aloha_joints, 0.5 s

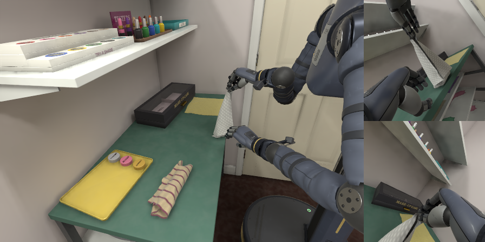R joints 18 1 -72 123 -68 -113 57, 406 -21 714, 58 -26 -77, 70 -31 64, 0, tips 15 40 126, 22 52 126, 5 51 126, -13 47 122, -27 49 109. L joints -8 51 -58 118 93 27 -65, 342 85 523, 51 -42 -75, -62 43 -66, 28, tips 15 -27 123, 21 -70 125, 4 -70 125, -13 -70 122, -27 -72 109. Torso joints 785. Base. Camera 230 784 1021, 40 -77 -50, -90 -44 -6
[-0.132, 0.899, -1.014, 2.064, 1.631, 0.463, -1.140, 0.29, 0.015, -0.027, 0.123, 0.021, -0.070, 0.125, 0.004, -0.070, 0.125, -0.013, -0.070, 0.122, -0.027, -0.072, 0.109, 0.319, 0.024, -1.263, 2.147, -1.180, -1.964, 0.990, 0.00, 0.015, 0.040, 0.126, 0.022, 0.052, 0.126, 0.005, 0.051, 0.126, -0.013, 0.047, 0.122, -0.027, 0.049, 0.109, 0.785, 0.000, 0.000, 0.000]

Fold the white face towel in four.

[-0.233, 0.792, -1.011, 2.028, 1.507, 0.669, -0.897, 0.32, 0.015, -0.024, 0.124, 0.021, -0.069, 0.125, 0.004, -0.069, 0.126, -0.013, -0.070, 0.122, -0.027, -0.072, 0.109, 0.318, 0.025, -1.264, 2.149, -1.181, -1.965, 0.989, 0.00, 0.018, 0.070, 0.112, 0.020, 0.034, 0.118, 0.005, 0.044, 0.122, -0.013, 0.047, 0.122, -0.027, 0.049, 0.109, 0.785, 0.000, 0.000, 0.000]
